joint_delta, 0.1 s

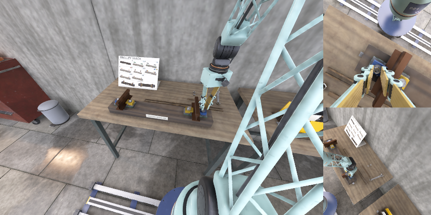R joints 31 12 129 0 39 -22, 464 -262 140, 0 0 -100, 16 99 0, 23. Torso joints 10. Base. Head -20 42. Camera 59 182 597, 70 -25 -66, -34 -94 0

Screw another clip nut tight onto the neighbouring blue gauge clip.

R499500500496500299500 B500500500
